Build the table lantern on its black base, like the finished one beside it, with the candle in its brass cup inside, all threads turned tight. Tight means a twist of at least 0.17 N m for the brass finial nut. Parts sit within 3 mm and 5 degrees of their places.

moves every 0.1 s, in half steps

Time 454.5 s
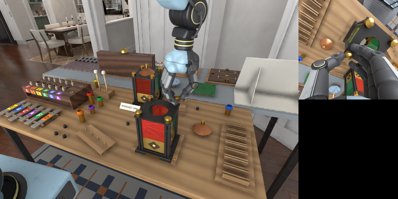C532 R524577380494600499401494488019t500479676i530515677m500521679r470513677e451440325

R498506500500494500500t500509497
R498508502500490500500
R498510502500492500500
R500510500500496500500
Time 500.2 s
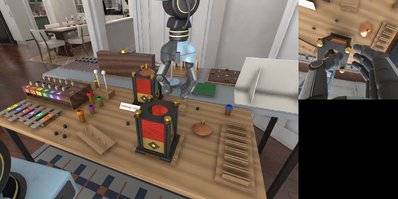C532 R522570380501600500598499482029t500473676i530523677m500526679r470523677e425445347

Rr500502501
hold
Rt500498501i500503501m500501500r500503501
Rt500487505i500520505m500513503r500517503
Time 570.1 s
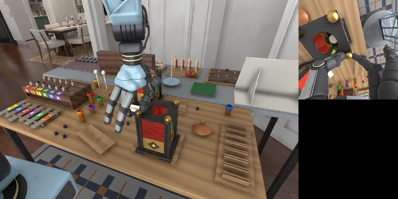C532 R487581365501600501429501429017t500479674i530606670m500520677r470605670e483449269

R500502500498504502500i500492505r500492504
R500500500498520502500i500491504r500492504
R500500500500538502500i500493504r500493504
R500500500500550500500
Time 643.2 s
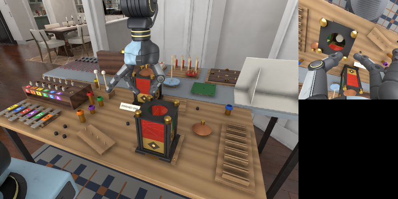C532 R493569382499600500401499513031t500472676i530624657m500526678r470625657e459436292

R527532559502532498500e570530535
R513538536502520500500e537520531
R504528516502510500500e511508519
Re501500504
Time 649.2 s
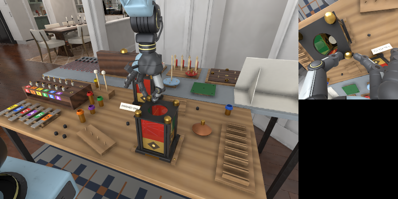C532 R497581390500600500434500575031t500472675i530623659m500526678r470621661e467441305

R500494500r500505496
R500472500500498500500r500503497
R497452496500492500500i500501499r500504496e472484474
R491446481500466500500r500502498
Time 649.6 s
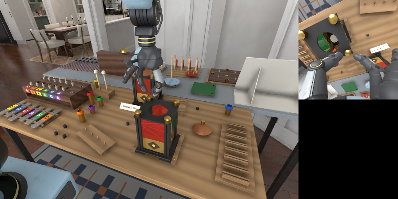C532 R497574390500600500431500572031t500471675i530624657m500526678r470624657e464439302

R487456464500440500500
R484472456500422500500
R481484454500418500500
R481494454498416500500e474488457
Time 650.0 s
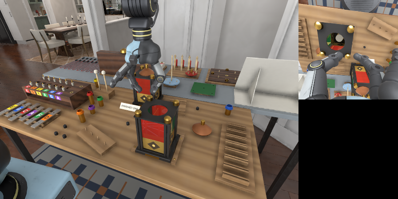C532 R494568381501600501404500527031t500471675i530624657m500526678r470625657e456435294

R481498452498414500500
R481502454498416502500
R484506456498420502500
R484512458500424500500
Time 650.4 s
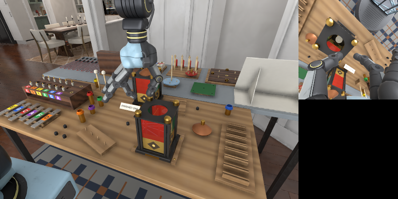C532 R490568372500600500405500470031t500471675i530624657m500526678r470625657e452434286

R483518454500424500500e498500458
R482524458500430500500e514506458
R490532471500446500500e530510468
R494532485500464500500e530512482
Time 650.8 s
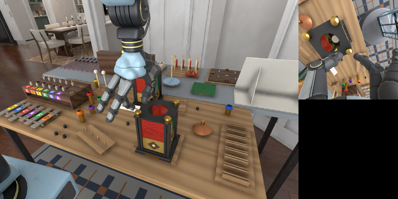C532 R487572365500600501424501435031t500471675i530624657m500526678r470625657e454435278

R495520497498482500500e520508495
R500508500e504502499
Re496498501
hold
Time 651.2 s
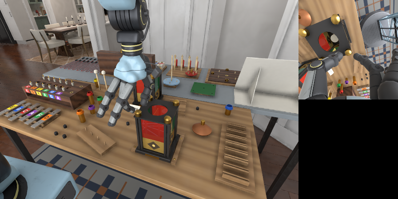C532 R487575365500600500430500429031t500471675i530624657m500526678r470625657e457436278

hold
R498512500
R496526503
R498536502
R498534502
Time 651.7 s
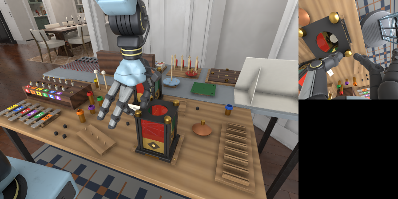C532 R487579365500600500430500429031t500471675i530624657m500526678r470625657e460437280

R498524500
hold
hold
hold
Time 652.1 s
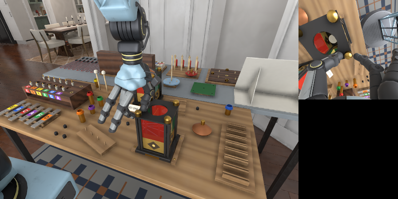C532 R486581365500600500430500429031t500471675i530624657m500526678r470625657e462438281

hold
Rt500501500m500498500
Rt500505500m500495500
Rt500508500m500492500
Rt500511500m500490500
Rt500503499i500499501m500494498r500498502
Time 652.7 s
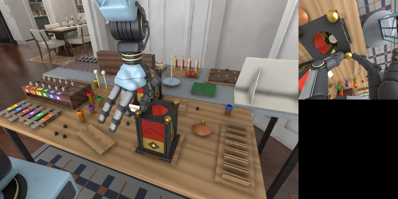C532 R486581365500600500430500429020t500477676i530624657m500521679r470625657e462437281

Rt500512495i500496504m500479491r500493506
Rt500521490i500493506m500465481r500493506
Rt500524488i500492506m500462479r500492506
Rt500525489i500492506m500461479r500492506
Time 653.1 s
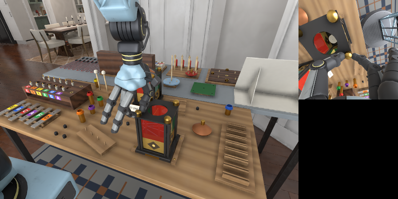C532 R486581365500600500430500429017t500478675i530616664m500519677r470616664e462437281

Ri500492506r500492506
Ri500492505r500492505
Ri500492505r500492505
Ri500492505r500492505
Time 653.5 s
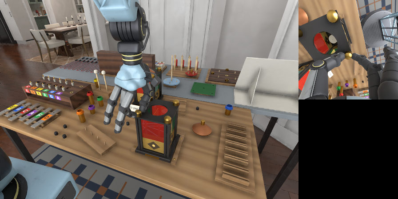C532 R486581365500600500430500429017t500478675i530608669m500519677r470608670e462437281

Ri500492505r500492505
R500502500500516502500i500492504r500492504
R500500500500536502500i500493503
R500500500500552500500
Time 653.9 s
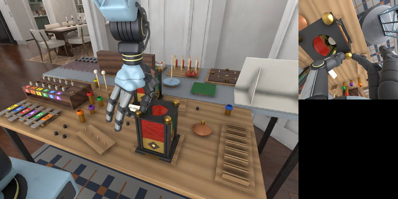C532 R486581365500600501420500440017t500478675i530597675m500519677r470598675e461437281

R500500500500556500500i500497502r500497501
R500500500500542500500
R500500500498522500500
hold
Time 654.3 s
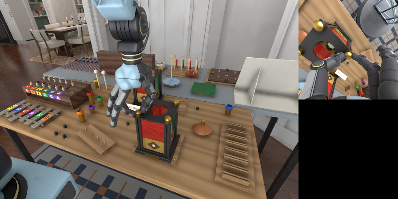C532 R486581365500600500408500461017t500478675i530595676m500519677r470595676e456435285

hold
R502502498500512500500
R502502498500522500500
R502502498500530500500
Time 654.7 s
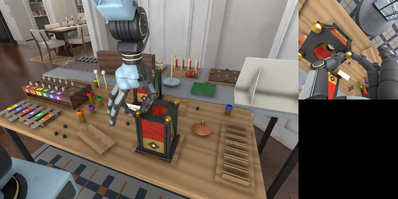C532 R486581366500600500405500469017t500478675i530595677m500519677r470595676e455435286

R501500496500528500500
R501500494500518500500
R501502496500508500500
R501502496
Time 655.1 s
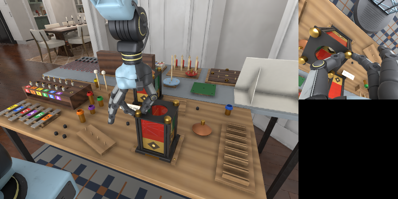C532 R486581366500600501402500480017t500478675i530595677m500519677r470595676e453434287

hold
hold
R500502500500500500500
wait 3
R500502500500500500500
hold
hold
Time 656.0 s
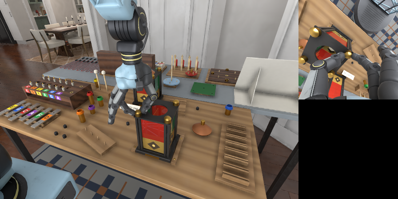C532 R486581366501600501402501479018t500478675i530595677m500519678r470595676e453434287

hold
Rt500517493m500471487
Rt500505498m500491497
Rt500499500m500500501
Rm500501500
hold
Rt500499500m500500499
Rt500497500m500502499
Rt500496500m500503499
hold
Ri500511494m500503500r500511494
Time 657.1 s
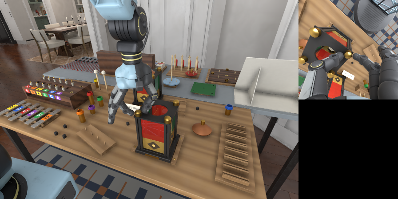C532 R486581366501600501402501480027t500473675i530595677m500524677r470595676e453434287

Ri500517491m500502501r500517491
Rt500499501i500521487m500502501r500517490
Ri500517488r500515490
R502502498i500510491r500513490
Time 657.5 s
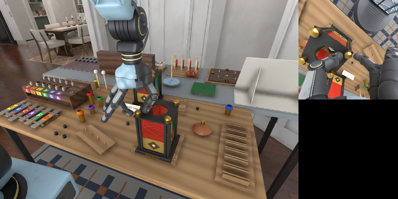C532 R486581366501600501402501480031t500472676i530616664m500526678r470614665e453434287

R501500496498502502500i500508493r500510492
hold
R502494500
R500470500500502500500i500505496
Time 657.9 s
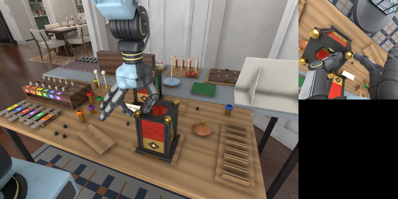C532 R486581365500600500402500480031t500471676i530621660m500526678r470623658e453434286

R504446501500512500500r500501499
R523440509500542500500
R545450520500572500500i500501499
R558466524500588500500
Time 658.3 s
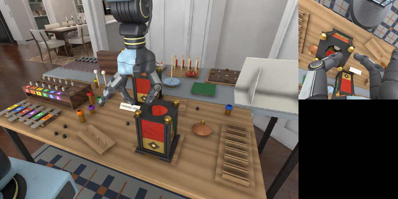C532 R491569367500600500400500506031t500471676i530625657m500526678r470624657e443431287

R556480522500588500500
R553490521500586500500
R556496522500586500500
R553500521500588500500
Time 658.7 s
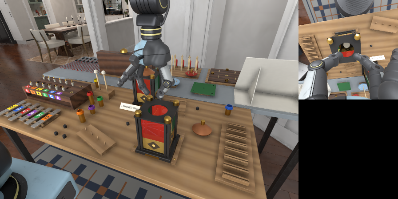C532 R500566371500600500417499556031t500471676i530625657m500526678r470624657e450433290

R554504523500590500500e541514516
R554508523500592498500e541514518
R558512522500592498500
R556516522500590500500
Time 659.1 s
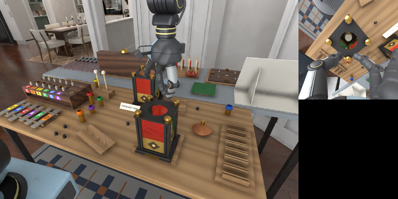C532 R513567376500600500474500597031t500471676i530625657m500526678r470624657e459436294

R556524522500586500500
R547532520500572500500
R532538514500552498500
R515532506502532498500
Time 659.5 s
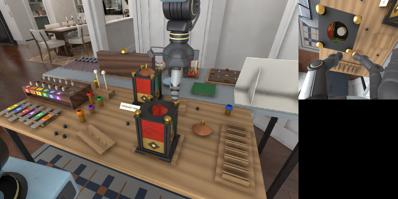C532 R522573379499600500524501597031t500471676i530625657m500526678r470624657e467441300

R504518501
hold
hold
hold
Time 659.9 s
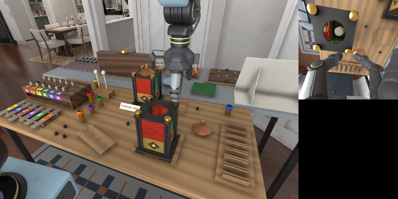C532 R523575380500600500530500595031t500471676i530625657m500526678r470624657e468441301

R498516500500496500500
R496530503500492500500
R496538503
R498534502
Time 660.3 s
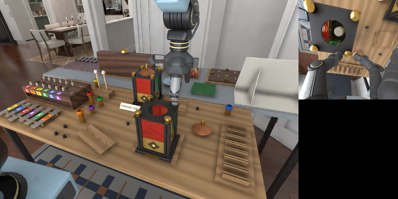C532 R523579380500600500527500596031t500471676i530625657m500526678r470624657e470442302

R500520498
R500508500
hold
hold
Rt500503500m500496500
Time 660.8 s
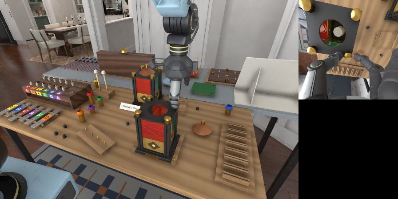C532 R522581380500600500527500596031t500472676i530625657m500526678r470624657e471443303

Rt500507500m500493500
Rt500510500m500490500
Rt500503499i500499500m500495498r500500501
R500504500t500511496i500496503m500483493r500496504
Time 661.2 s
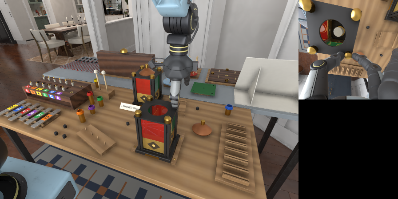C532 R522581380500600500527500596021t500476676i530624657m500521679r470625657e471443303

Rt500520491i500493506m500469485r500493506
Rt500526488i500492506m500462479r500493506
Ri500492506r500492506
Rt500526488i500492506m500461479r500492506
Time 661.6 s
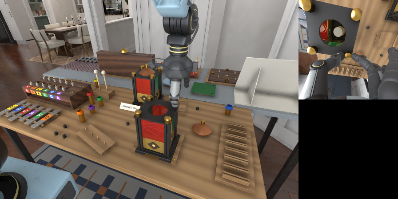C532 R522582380500600500527500596018t500478675i530615664m500519677r470617663e471443303

Ri500492505r500492506
Rt500525489i500492505r500492505
Ri500492505r500492505
Ri500492505r500493504
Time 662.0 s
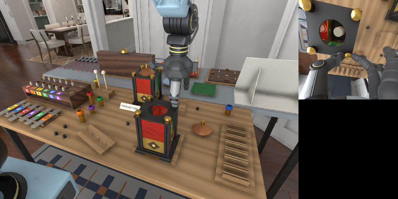C532 R522582380500600500527500596018t500478675i530606670m500519677r470607671e471443303

R500502500500504500500i500492504r500493504
R500500500500520500500i500492504r500494503e496498499
R500500500500540500500
R500500500502550500500i500496502r500496502
